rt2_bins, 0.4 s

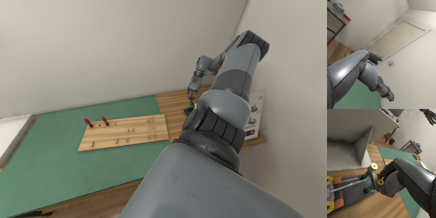R 234 -648 984, -1 0 -100, 0 100 0, 16, tips 17 31 123, 25 64 124, 6 63 124, -14 42 57. L 485 276 1348, 74 -67 -2, -66 -74 11, 96, tips 17 13 122, 29 -106 123, 6 -107 125, -18 -107 121. Base. Head -57 48. Camera 93 -67 1479, 37 -56 -74, -83 -55 0

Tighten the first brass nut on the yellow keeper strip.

0 128 128 128 128 128 87 253 128 128 128 128 128 128 128 128 128 128 128 128 128 128 128 128 128 128 0 128 128 128 128 128 128 128 128 128 128 128 128 128 128 128 128 128
